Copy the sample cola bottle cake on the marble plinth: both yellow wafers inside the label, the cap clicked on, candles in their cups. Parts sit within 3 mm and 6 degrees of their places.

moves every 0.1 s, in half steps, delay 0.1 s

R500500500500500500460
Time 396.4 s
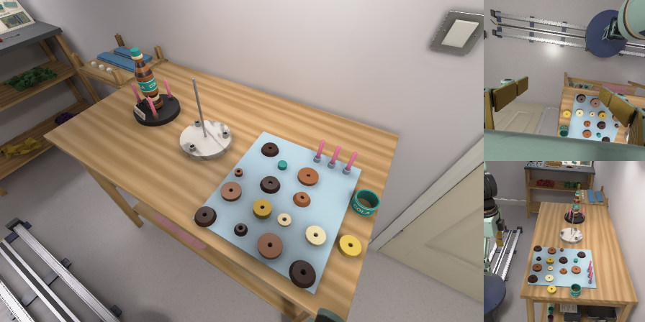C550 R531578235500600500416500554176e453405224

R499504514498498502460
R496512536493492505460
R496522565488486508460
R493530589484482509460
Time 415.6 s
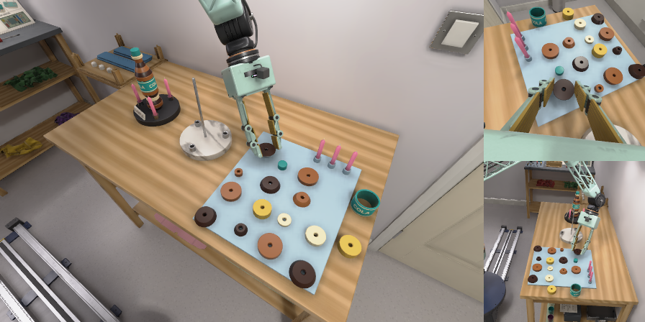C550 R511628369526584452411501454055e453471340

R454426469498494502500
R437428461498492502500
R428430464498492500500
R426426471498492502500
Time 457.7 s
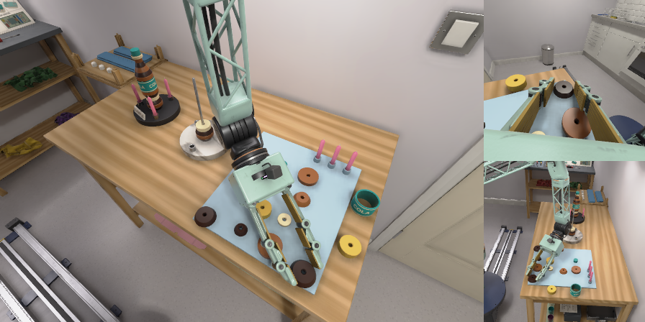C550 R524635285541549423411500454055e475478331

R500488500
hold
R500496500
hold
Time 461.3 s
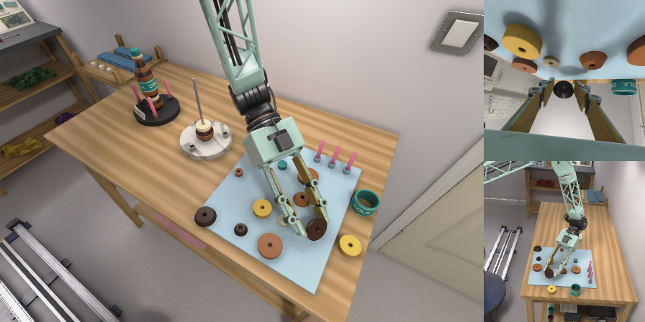C550 R532632309540552424588500547055e472480334

R500520500
R500510500502500500500
hold
hold
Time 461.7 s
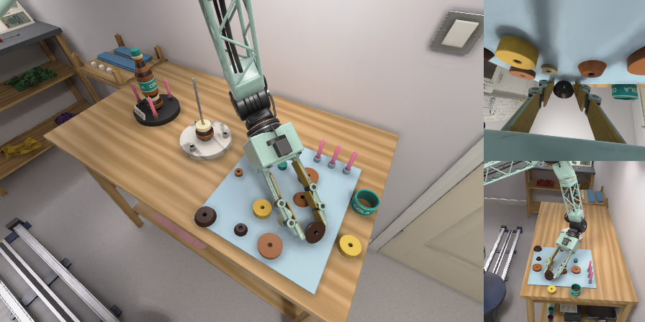C550 R532635309539552424589500546055e473482335

R500500500500500500514
hold
hold
hold
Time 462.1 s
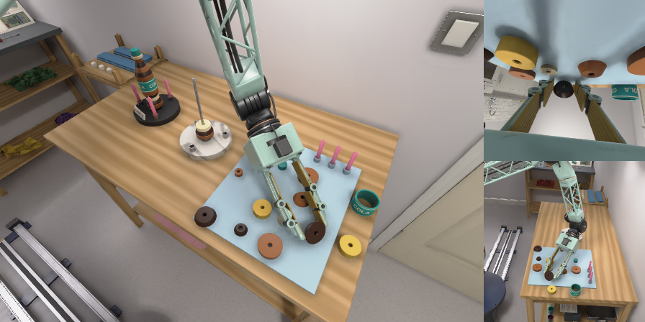C550 R532635309539552424589500546068e473482335

hold
hold
R500486500506500501500
R500476500511500505500
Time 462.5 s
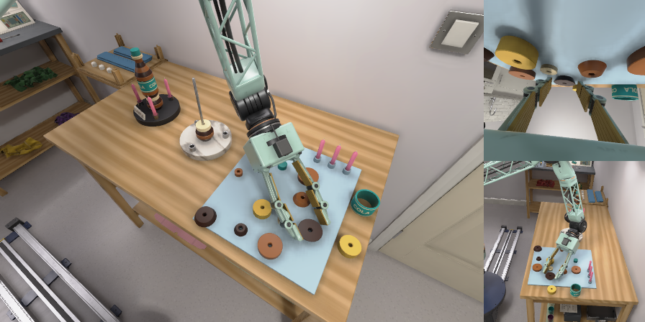C550 R532635309539552424589500546069e473482335

R500472498520500511500
R502484498525500516500
R501488496531502517500
R500490498533502518500
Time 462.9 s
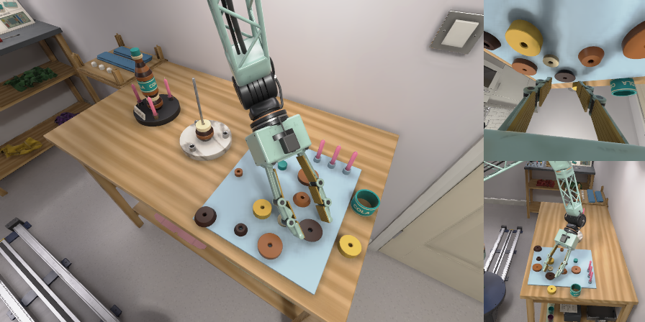C550 R532630308534568435588500547069e473466324

R501490496534502520500
R501490496536500520500
R503492497536500520500
R503492497536502520500
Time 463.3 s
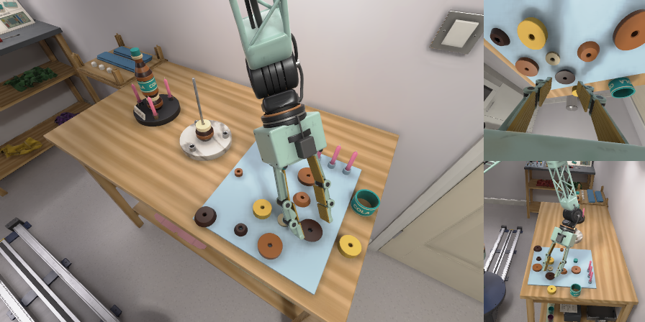C550 R532628308525585453588500547069e475451308

R503492497536502520500
R501492496536502520500
R503492497536500520500
R503496495536500520500
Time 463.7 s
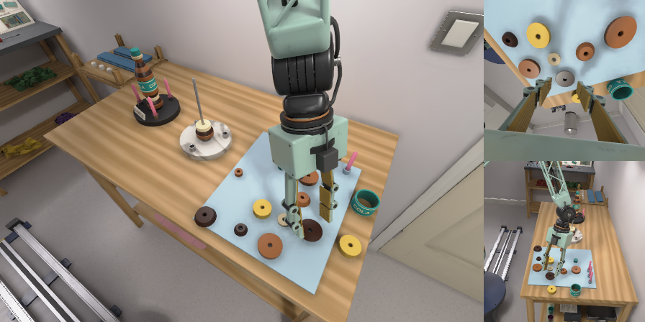C550 R532627307515595472589500546069e478444296

R503494495535502518500
R503496497533502518500
R503498497526500514500
R505498497518500510500
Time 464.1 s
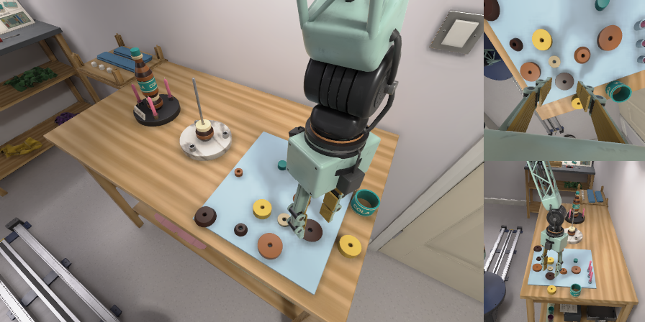C550 R533626306503600495589500546069e484438279

R502500500511500507500
hold
hold
hold
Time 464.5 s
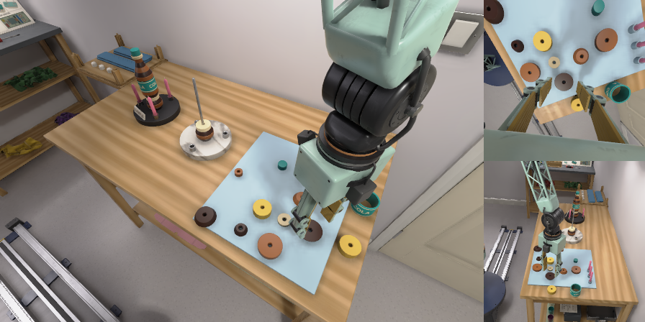C550 R534626306500600500589500546069e485438276

hold
R500514500
R500530498
R500538498
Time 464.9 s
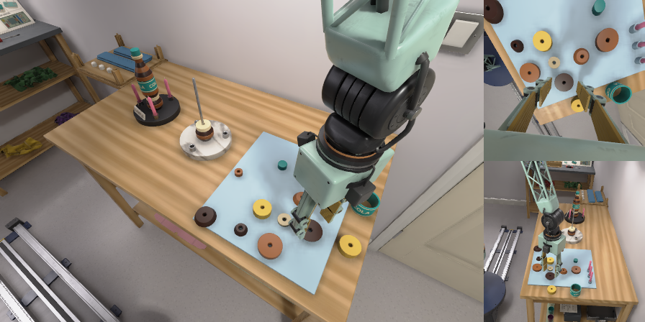C550 R533628306500600500589500546069e486438276

R500534498
R498526500
R500520500
R500508500
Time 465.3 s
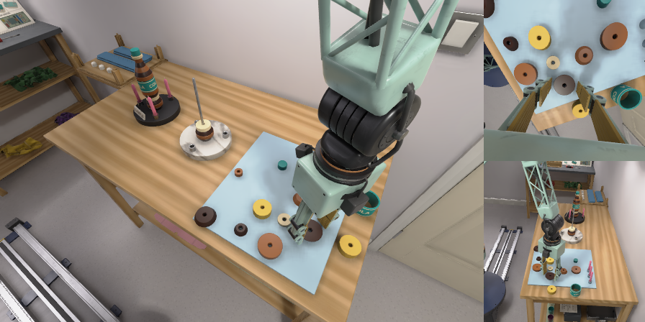C550 R533635306500600500589500546069e490443279

hold
hold
R500500500500500500482
hold
hold
